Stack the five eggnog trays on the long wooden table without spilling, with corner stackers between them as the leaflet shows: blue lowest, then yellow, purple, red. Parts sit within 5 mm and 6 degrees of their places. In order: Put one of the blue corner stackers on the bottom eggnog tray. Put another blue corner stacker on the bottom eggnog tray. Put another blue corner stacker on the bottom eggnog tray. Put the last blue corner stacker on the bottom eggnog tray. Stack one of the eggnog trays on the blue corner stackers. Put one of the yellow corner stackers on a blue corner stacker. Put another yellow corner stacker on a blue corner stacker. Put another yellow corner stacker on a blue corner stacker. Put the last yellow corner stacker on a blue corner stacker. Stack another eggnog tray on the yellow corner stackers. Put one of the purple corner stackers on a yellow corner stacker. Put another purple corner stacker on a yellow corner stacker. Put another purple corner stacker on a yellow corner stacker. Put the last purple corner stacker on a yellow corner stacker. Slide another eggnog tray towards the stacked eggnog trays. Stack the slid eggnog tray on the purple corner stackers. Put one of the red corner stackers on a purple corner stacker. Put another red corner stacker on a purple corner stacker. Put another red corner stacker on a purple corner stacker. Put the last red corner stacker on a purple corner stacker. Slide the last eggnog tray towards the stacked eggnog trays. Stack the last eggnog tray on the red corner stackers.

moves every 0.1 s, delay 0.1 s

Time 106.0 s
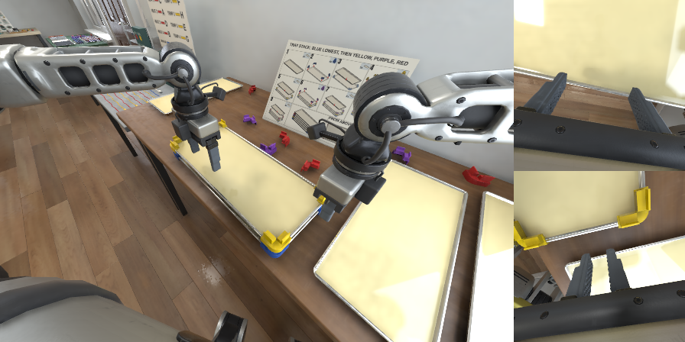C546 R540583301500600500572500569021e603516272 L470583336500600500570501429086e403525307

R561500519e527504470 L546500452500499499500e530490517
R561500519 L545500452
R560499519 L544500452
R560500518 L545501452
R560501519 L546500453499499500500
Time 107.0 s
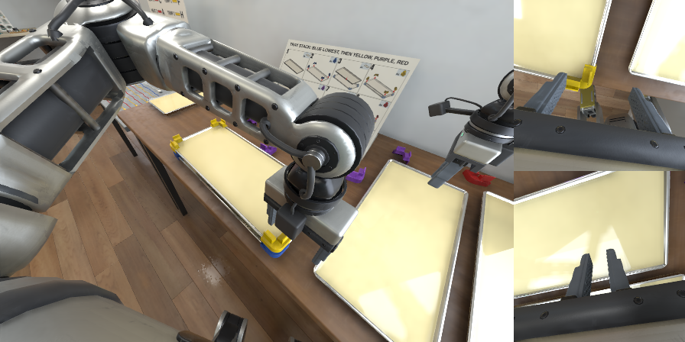C546 R607583322500600500572500570021e621523251 L520583283499600501571501430086e456516321

R558504519 L544501453
R553511518 L541508457499499499500
R545517516 L535514464
R529516511 L523514476
R514511507 L512511488
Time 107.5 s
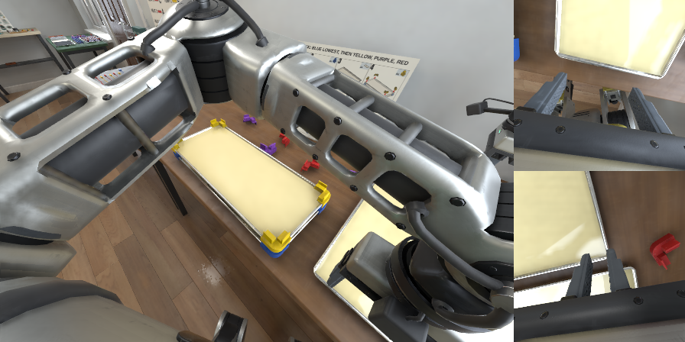C546 R637589330499600499572501570021e614530262 L542587260499600500572500430086e491518309

R505505504 L505507496
R501502502
hold
hold
R498500502501500501500 L500501500503500498500
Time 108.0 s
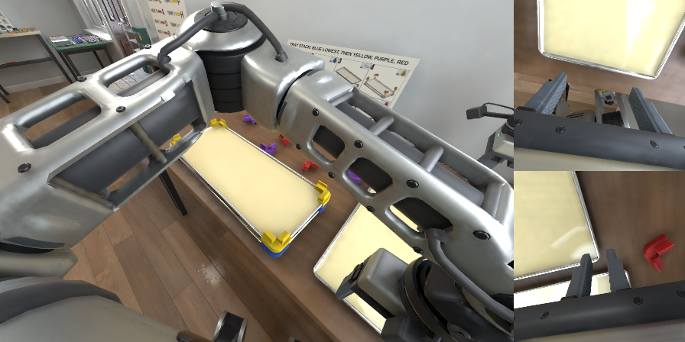C546 R638590331500600500572500570021e614531264 L543589259500600500572500431086e493519308

R495500504502500502500 L499503500505500495500
R491500507503500505500 L499509500508500492500
R488500510504499507500 L499514500510500491500
R487500511505499508500 L499519499507500494500
R486499511506500508500 L499521500503500497500
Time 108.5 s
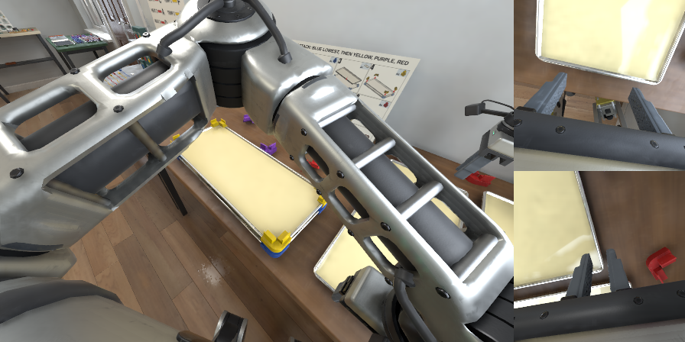C546 R634590335491599505571503571021e613532265 L543594258512599513572500430086e494516306

R486500512506500509500 L500520500
R486502512505500509500 L500517500
R485506512505499508500 L500511500
R486510511506499508500 L500505500
R490516508504500506500 L500502500
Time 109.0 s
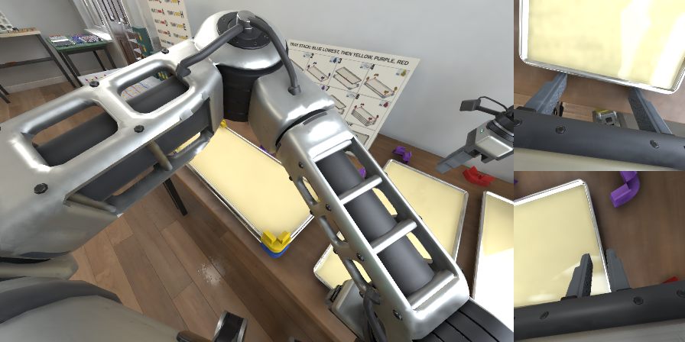C546 R626592341475596515570507572021e611535267 L543602258513598514572500430086e497520305

R494519505503500504500
R497519503
R500516501
R500510500
R500505500
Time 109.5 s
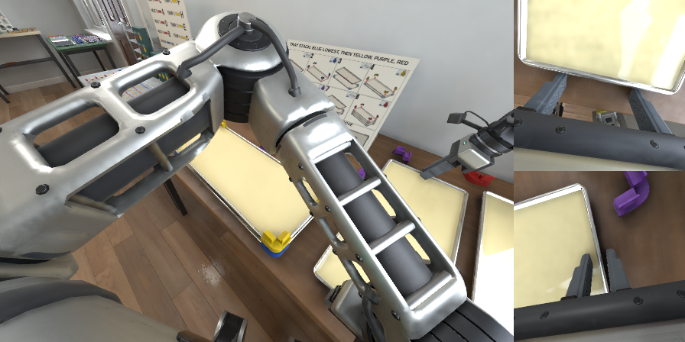C546 R624601343470594519569508572021e610541268 L543603258513598514572500430086e497520305

L501500501
L502500502
R500500500 L502500502
hold
hold
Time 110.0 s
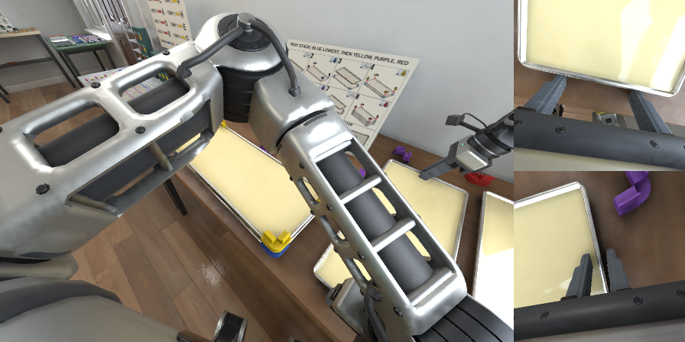C546 R624602343470594519569508572021e609541268 L543603259513598514572500431086e497520305

R500500500500500500479
hold
hold
hold
hold
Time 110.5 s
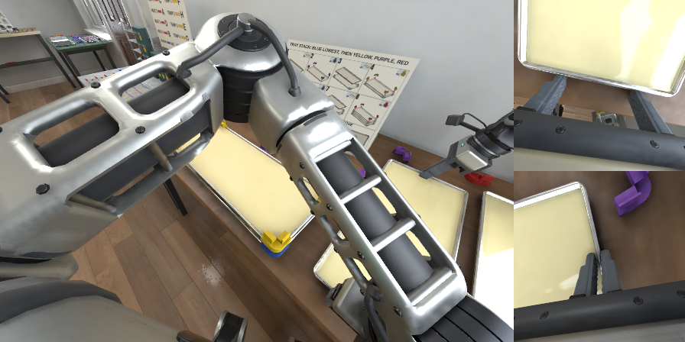C546 R624602343470594518569508572007e609541268 L543603259513598514572500431086e497520305

R499500500500499500500 L502500502501500499500
R498501499499499501500 L503499503
R496501498 L505499506501500499500
R494501497498498501500 L507498508502499498500
R492502496498498502500 L508498510503499497500
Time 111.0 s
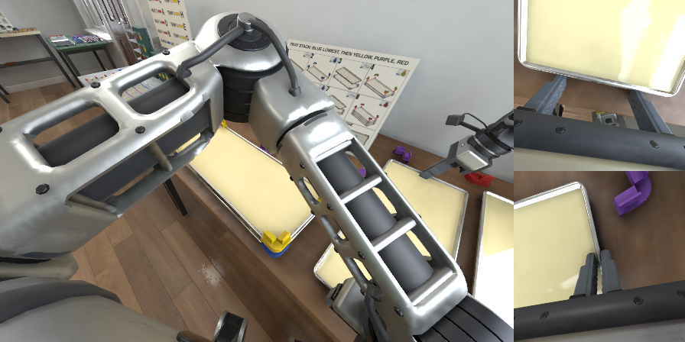C546 R624602343470594518569508572008e609541269 L543603259513598514572500431086e497520305

R490502495497498503500 L510497513504499497500
R489503494 L511497514
R488503493496497503500 L512497515504498496500
hold
hold
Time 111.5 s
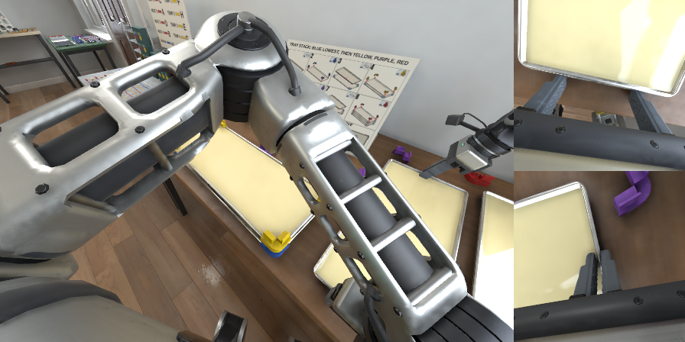C546 R624602343470594518569508572008e609541269 L543603259513598514572500431086e497520305

hold
R488502494
R488501494 L513496514
R488499494497497504500 L513494514
R488498494 L512493514
R488496494 L512492514
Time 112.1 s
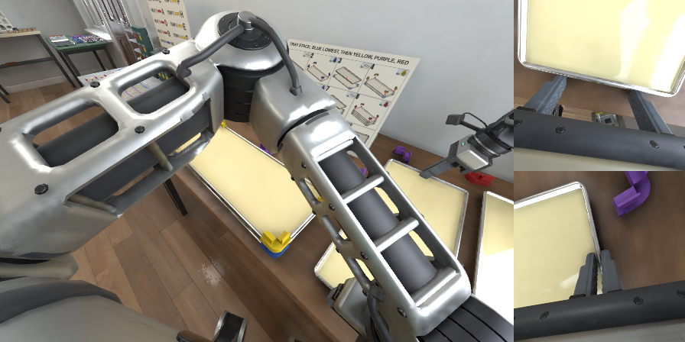C546 R624602343470594518569509572008e608541269 L544602259513598514572500431086e497520304

R487496494 L511492514504499495500
L511493514
R487498493
hold
L512495514
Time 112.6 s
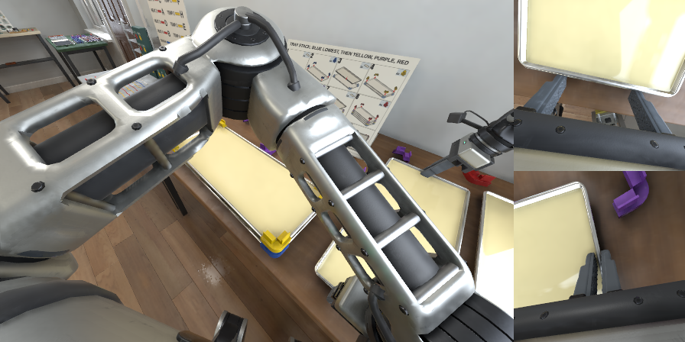C546 R624600343470594518569508572008e609541269 L543601259513598514572500431086e496519305

hold
hold
R488499493 L512494514
R488498493 L512493513
R487495493 L511491513
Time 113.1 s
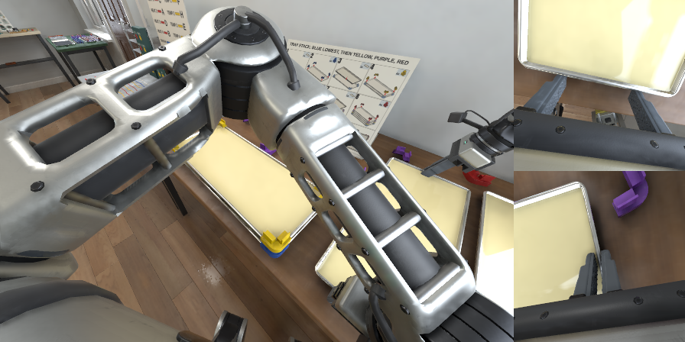C546 R624600343470594518569508572008e609541269 L544601259513598514572500431086e496519305

R487492493 L511488514
R487488493497498503500 L510484514
R487484493 L510480515e493485501
R488481493497498504500 L508477516504500495500
R488480493497499504500 L507476517
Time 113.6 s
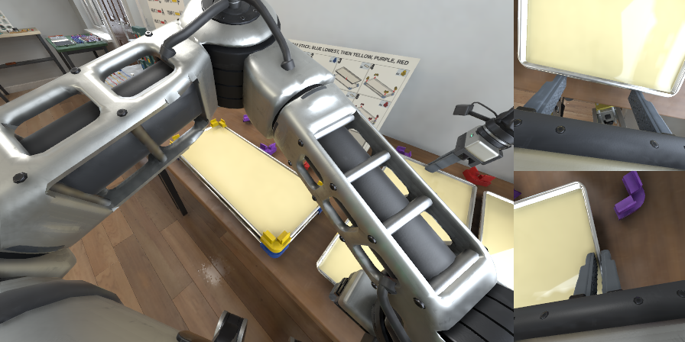C546 R624593343470594518570508571008e611537267 L543594260513598514571500430086e494514305

R486479493497499504500 L505475517504501496500
R486479493497500504500 L504475518504501496500
R486481493497501504500e504488494 L501478520504502495500
R485483493497501504500 L499481522504503495500
R484487493497502504500 L497484524503504495500
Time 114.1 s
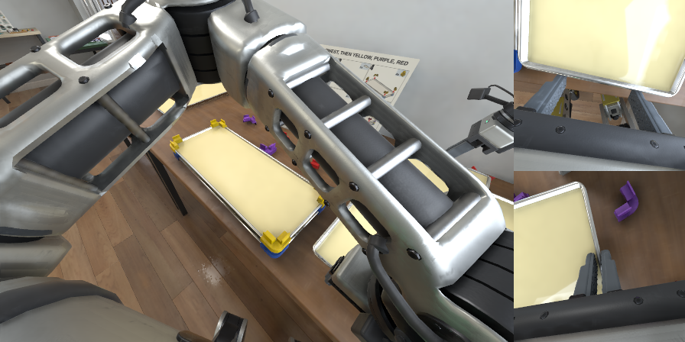C546 R623585343471594520573508568008e613533265 L538585263514598513568500427086e488511308

R483491493497503504500 L495487525503505495500
R482494492498503504500 L492490528503506495500
R480496492498504504500 L490493529503507495500
R478497491497505504500 L488494531503507495500
R477497491498505504500 L487494533504508494500
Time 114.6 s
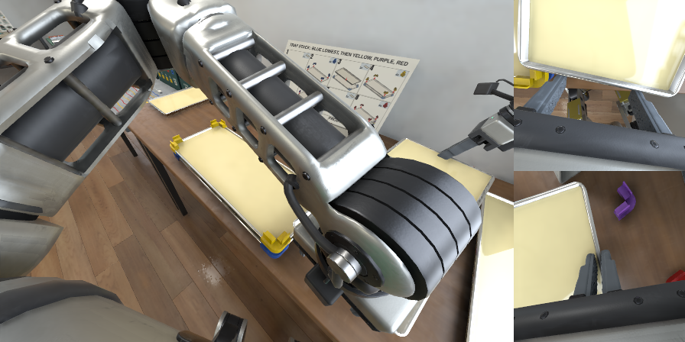C546 R621582341474594523582508557008e617530258 L526583273515598510558500418086e468509317

R475497490498506505500 L485494535504510494500
R473497490498507505500 L484494537503510494500
R470496490498508505500 L482493540503511494500
R468496488499509505500 L480493542504512495500
R465497487499509505500 L479494544504513494500
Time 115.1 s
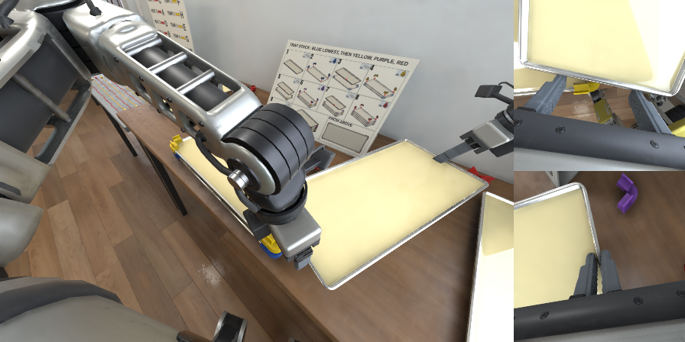C546 R617582338479594528591508542008e621529251 L512582288518598508542499409086e445512320

R463496486499510505500 L478494546503514494500
R459495486499511505500 L476494548503515494500
R456495485499511505500 L476494549504515494500
R453495484500512505500 L476494549504516495500
R450495483500512505500 L476495550503516495500
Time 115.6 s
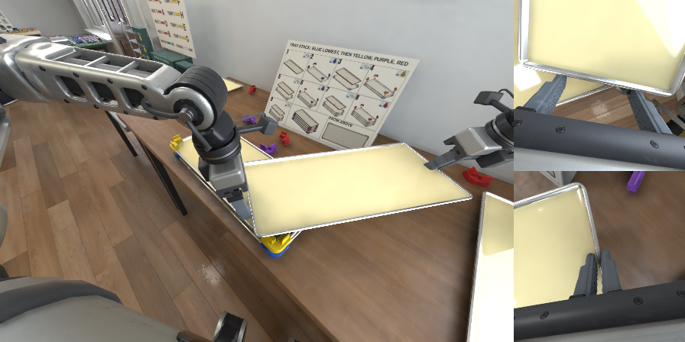C546 R606582331487593533598508516008e625528242 L492582311520598502516499401086e411521312

R448495482500512506500e500492496 L478495549503517495500e477507484
R446495483500513506500 L480495548503517495500e486503489
R444494483501512505500 L482494546503517495500
R443494483501512505500 L484494544502517495500
R443495484501512505500 L488495540502516495500
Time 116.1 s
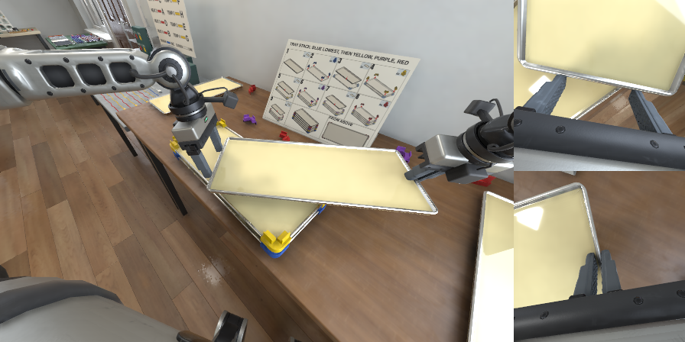C546 R588581321498593536599508485008e626524239 L473582337519598496485499401087e399525304

R444495486501511505500 L491496537502516495500
R444495488502510506500 L494495534501515495500
R445494489502510506500 L497495531500515495500
R447494491502509505500e481487532 L500495528500514495500
R449494493503509505500 L502495525500514495500
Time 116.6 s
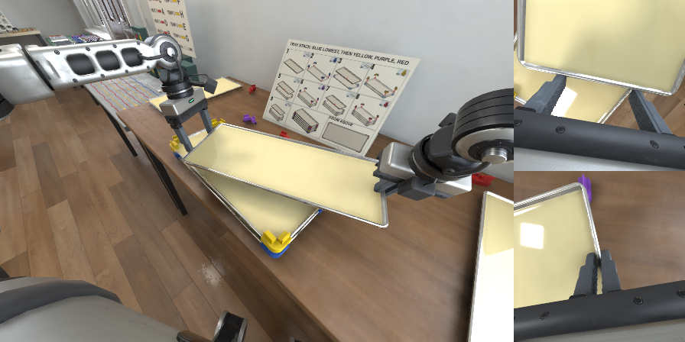C546 R566581312507593535591508459008e621520249 L460582359517598491459498409087e403526308

R450494495503508505500 L504496521500513494500
R453494496503507505500 L505496518499512495500
R454494498503507505500 L507496516499512495500
R457495500504507505500 L508496514499511495500
R460494501504506505500 L509496511498510495500
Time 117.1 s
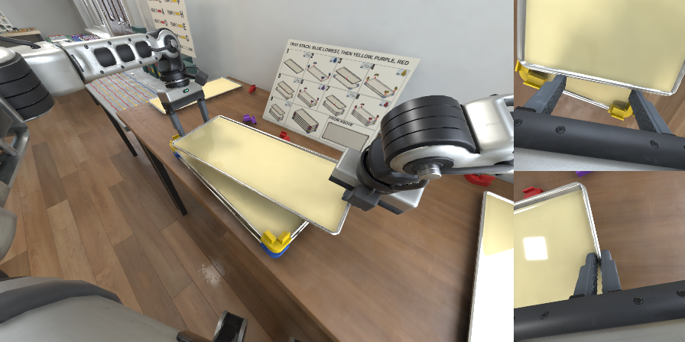C546 R548581306515593533581508442008e609515266 L453582373515598488442499419087e413527314

R463494502504505505500 L510496508498510495500
R465494503504505505500e476494518 L511497506498509495500
R468494505504504505500 L511497505498508495500
R471494506504503505500 L512496503498507495500
R474494506504503505500 L513496501498507495500
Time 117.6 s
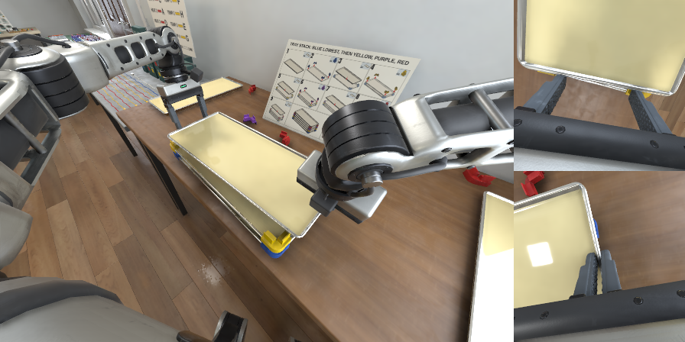C546 R535581303518593531573508432008e596513276 L449582381514598486432499427087e423528319

R477494507505502505500 L514496499
R480494507505501505500 L514497497497505496500
R483494508504501505500 L515497495
R485494509 L515497494497504496500
R486494509 L515496494
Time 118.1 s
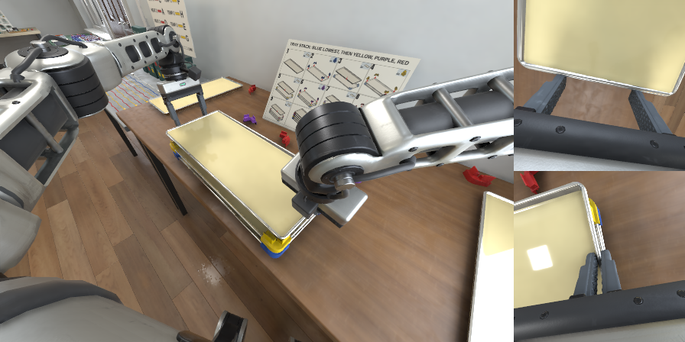C546 R529581302519594529569508428008e589513280 L448582385513598486428500430087e429529321

R487494509
R489494510505499504500 L516497493
hold
hold
R490493510
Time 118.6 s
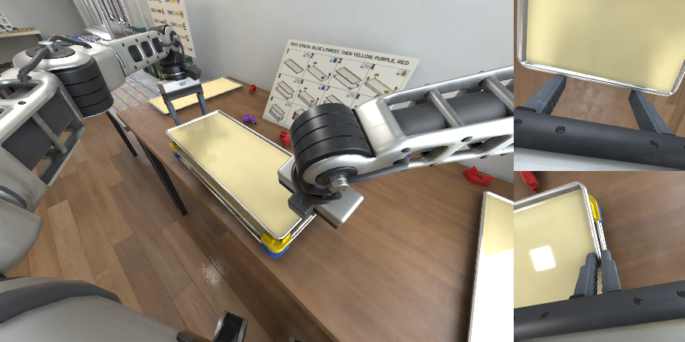C546 R528582302519594530569509428008e588513281 L448582385513598486427500431087e431529321

hold
R490493511
R489494512
R489495512 L515498491
R489496511 L516500491
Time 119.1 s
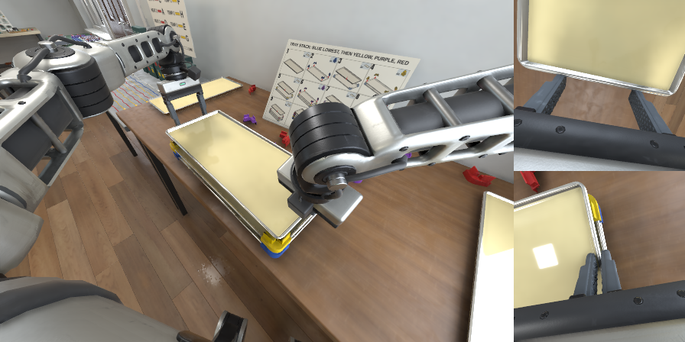C546 R528582302520594529569508428008e587513281 L447582385513598486427500431087e431529321

R489498511 L517502491
R490499511 L517502490
R489499511 L517502490
R489499511 L517502490
R489499511 L518501491
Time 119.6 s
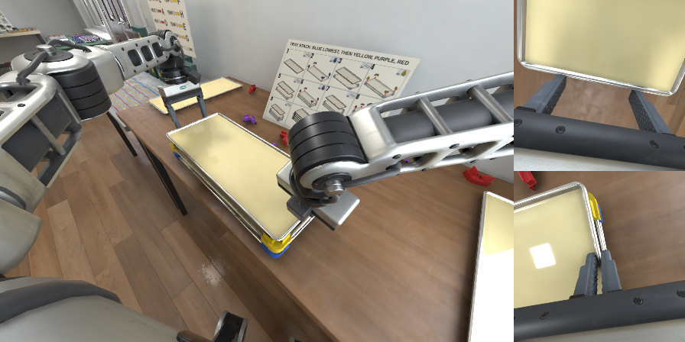C546 R528584302520594529569508428008e587514282 L447585385513598486428500431087e430530321

R489498512 L517501491
R489497511 L517501490
L517500490
R489495510 L517499491
L517499491
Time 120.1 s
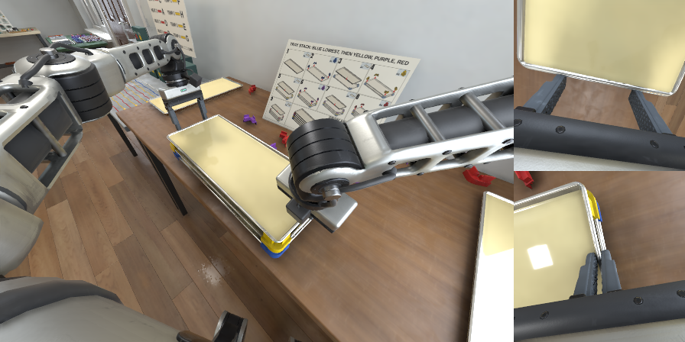C546 R528586302519594529569508428008e587516282 L447587385513598486428499431087e430531321

hold
R490495511
hold
hold
R491496510504499503500 L515499492497503496503
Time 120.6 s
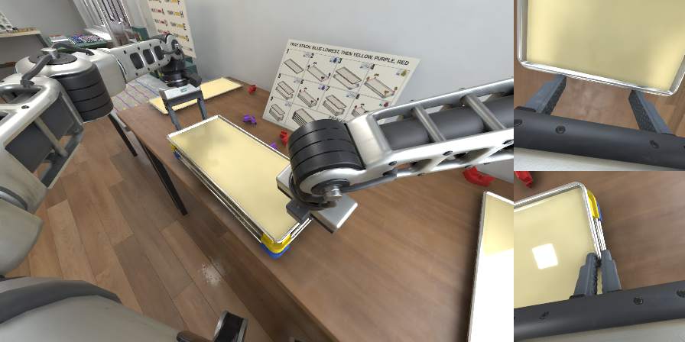C546 R528586302519594529569508428008e587516282 L447587385512598486428499431087e430531321

R492496508 L513499494498502496500
R494497506503499502500 L510499495499501497500
R497498504502499501500 L506499497499501498500
R498499502501500501500 L503499499499500499500
R500499501500500500515 L501499501
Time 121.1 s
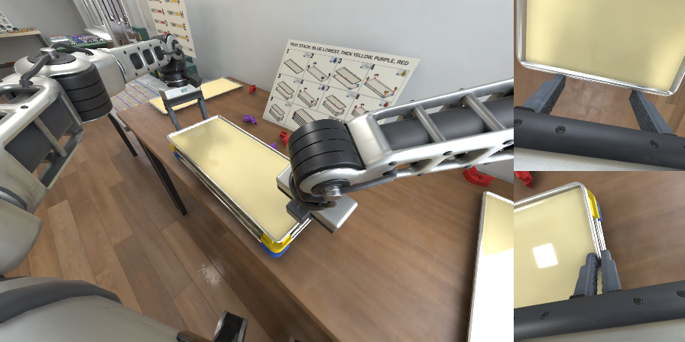C546 R528586302519594529569509428007e587516282 L447587385512598486428499431089e430531321

R500500500500500500513 L500499500
L499500500
L500500500500500500500
R500499500
R500498500 L499498501
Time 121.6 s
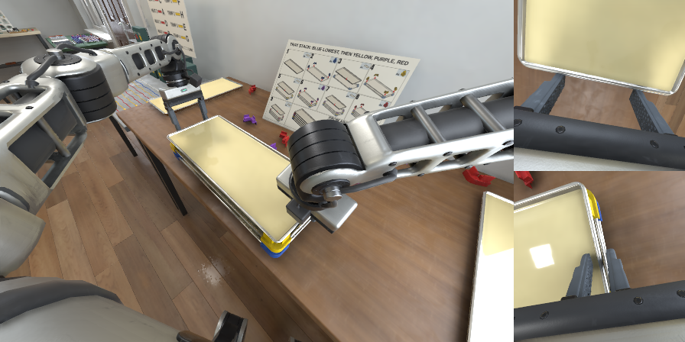C546 R528586302519594529569509428020e587516282 L447587385512598486428499431090e431531322

R499496499 L497496502
R498492497 L497491503
R497487496500500499500 L498486503
R498484496499500498500 L499484502
R499484496497501498500 L499484501
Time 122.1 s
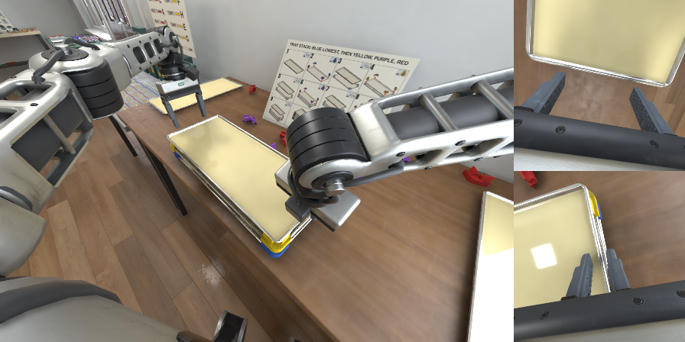C546 R527580300520594529569507428020e586513282 L446581387513598486428499431090e435529322

R500487497496502497500 L499486501
R500491498496502496500 L500490501501500499500
R500496499497501497500
L499499500
hold
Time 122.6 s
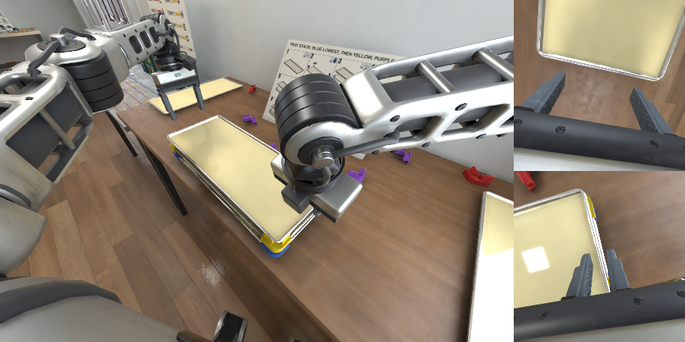C546 R527576299525594523567500426020e584511282 L445577387513598487428500431090e436527322

hold
R503500502499497501503 L503500500500496501460
R507500505499493501500 L506500499500491501460
R515500511497483502500 L514499497500481501460
R522501516495473504500e537508481 L521499496501470501463
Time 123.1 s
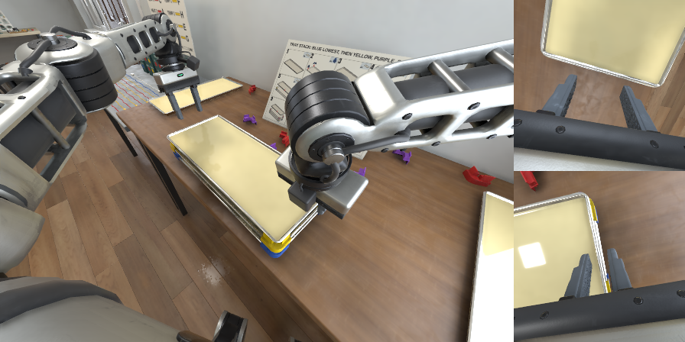C546 R531576302521595524577499436023e590512280 L449577386514598489439499420050e431527321

R529503520493466505500e543512475 L526500496501462502500
R533504522493462504500 L528500495501457502500e485491495
R534504523492460502500 L530500494501455502500
R535504522492460501500 L529500493500454502500
R536504522491459499500 L529500494499454502500
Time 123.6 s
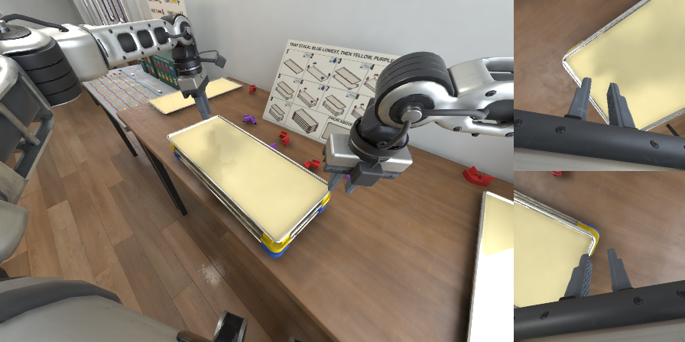C546 R548578314500599516600500501023e609520267 L464577384513599502515500401024e424523319

R538505522491458498500 L530500494499453502500
R539505523492458497500 L531501494499452502500
R539505523492458496500 L530500493498452502500
R539504523493457494500 L530499493498452502500
R541504524494457492500 L530500492497452501500
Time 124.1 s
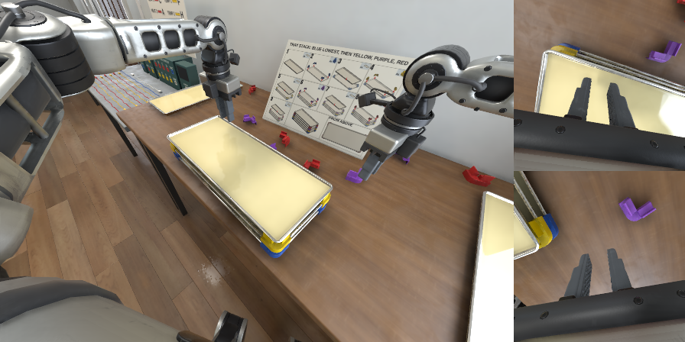C546 R567581325499600499575501566023e610524267 L479577380505600507582500442024e430520320

R541504525496458491500 L530501492497453500500e528493503
R541504525497458491500 L530501492497453500500
R542504526498457490500 L531499491497452500500
R542504527499457490500e494497505 L531499491497452500500
R541504528501458490500 L529501492498456499500
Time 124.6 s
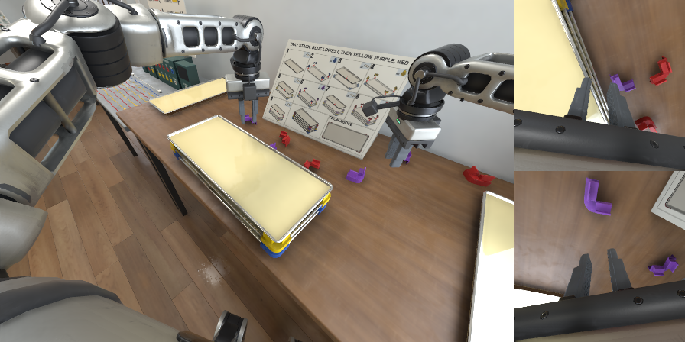C546 R590583339517598499505500600023e606526272 L496577376499600503596500529024e445517322

R540503530503458490500 L526502493498461499500
R539503530504458490500 L519511495499471499500
R539503530506458491500 L511522497499483499500
R536503528507460493500 L504524499499493499500
R532503526507464494500 L502518500500498500500
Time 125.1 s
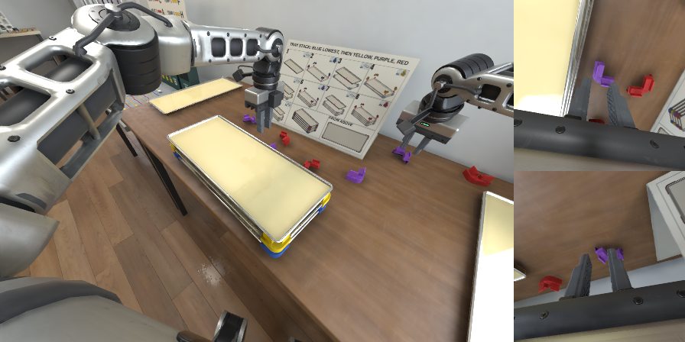C546 R612585355525594523433500574023e607527271 L506583373500600500567500574024e456520322

R522502519505474495500 L501510500
R512501511503485497500
R504499506502493499500
L499500500
hold
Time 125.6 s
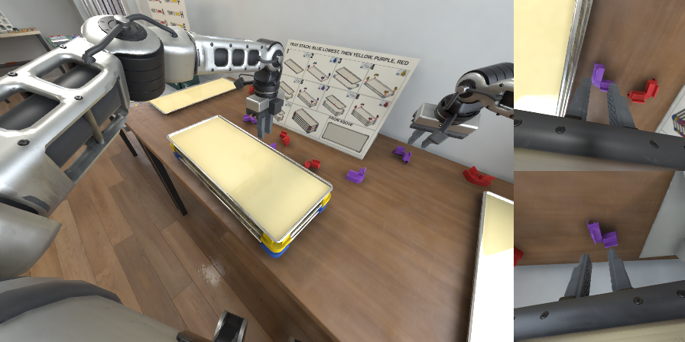C546 R621586362520591537412500548023e608531270 L507587373500600500567500575024e456522323

hold
hold
R500502500501499500500 L500502500
R500506500 L499506501
R500514500 L499514501500500499500
